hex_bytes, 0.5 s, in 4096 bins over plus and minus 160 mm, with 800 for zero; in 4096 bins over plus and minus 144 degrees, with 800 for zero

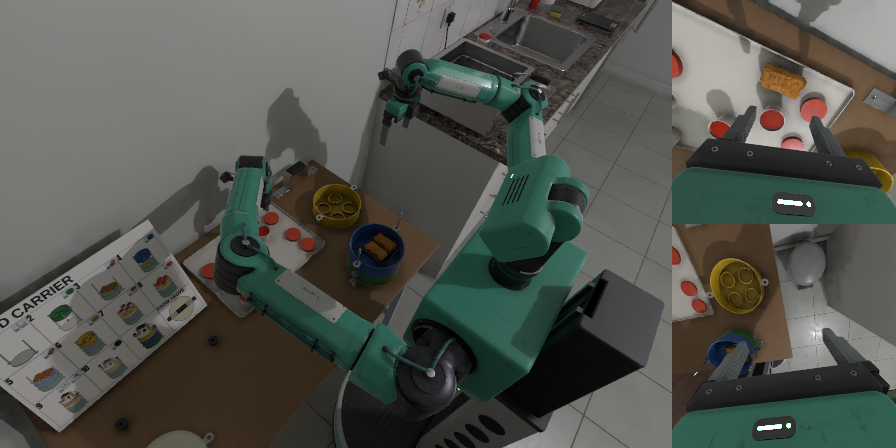R 239 723 948, -1 100 0, 65 0 76, 110. L -169 959 783, 0 100 0, 46 0 89, 79. Base. Camera 1034, 6 78 63, 100 -8 0

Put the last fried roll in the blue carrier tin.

80080080080080080000098477D86A8007FF84F470800800800
